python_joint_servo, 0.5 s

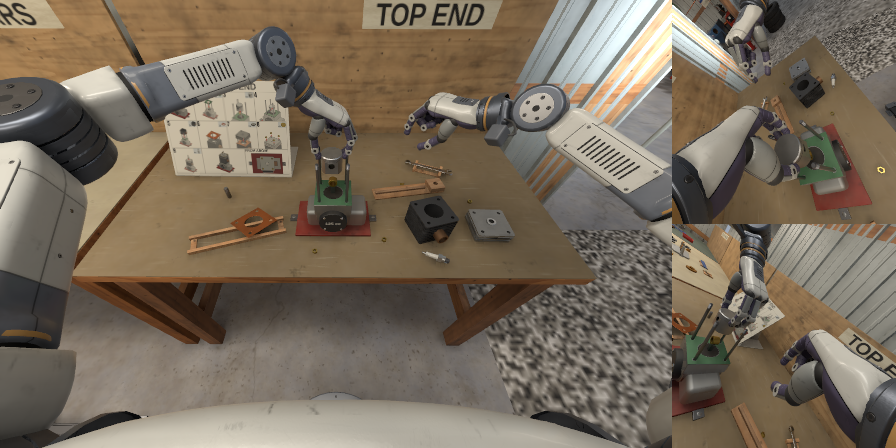R joints 73 58 -64 96 103 -38 -22, 638 -183 265, 33 38 -87, 57 66 50, 17, tips 15 24 124, 15 69 126, 7 43 74, -10 41 66, -21 39 60. L joints 100 23 -95 71 120 -62 -38, 620 9 236, 0 0 -100, -17 99 0, 46, tips 15 -15 125, 24 -76 126, 7 -76 125, -10 -42 57, -22 -41 53. Torso joints 703. Base. Head 0 50. Camera 127 0 570, 64 0 -77, 0 -100 0
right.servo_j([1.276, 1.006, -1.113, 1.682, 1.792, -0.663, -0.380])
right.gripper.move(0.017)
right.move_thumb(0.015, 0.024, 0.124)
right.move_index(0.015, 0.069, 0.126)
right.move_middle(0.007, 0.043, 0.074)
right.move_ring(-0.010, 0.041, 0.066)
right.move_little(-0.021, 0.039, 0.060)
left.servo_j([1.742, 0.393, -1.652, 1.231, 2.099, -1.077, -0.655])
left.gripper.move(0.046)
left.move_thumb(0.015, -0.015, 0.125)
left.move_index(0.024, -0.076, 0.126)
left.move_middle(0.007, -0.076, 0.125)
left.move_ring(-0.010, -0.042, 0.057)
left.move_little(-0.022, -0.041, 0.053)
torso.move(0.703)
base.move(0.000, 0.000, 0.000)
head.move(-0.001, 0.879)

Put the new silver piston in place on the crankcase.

right.servo_j([1.276, 1.008, -1.113, 1.683, 1.792, -0.663, -0.379])
right.move_thumb(0.015, 0.024, 0.125)
right.move_index(0.015, 0.070, 0.125)
left.servo_j([1.713, 0.400, -1.675, 1.248, 2.087, -1.033, -0.665])
left.gripper.move(0.031)
left.move_thumb(0.016, -0.019, 0.124)
left.move_index(0.024, -0.073, 0.126)
left.move_middle(0.007, -0.073, 0.125)
left.move_ring(-0.010, -0.041, 0.060)
left.move_little(-0.021, -0.040, 0.054)
head.move(-0.002, 0.879)
